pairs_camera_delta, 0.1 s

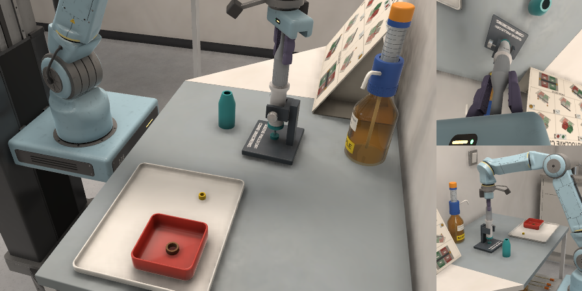R 119 -184 809, -1 81 59, -32 -56 76, 29. Camera 544, 0 -81 -59

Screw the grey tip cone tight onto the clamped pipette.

position x=+7 y=+1 z=+1 rotation rx=-0.5 ry=+21.3 rz=+14.9 grip=-29
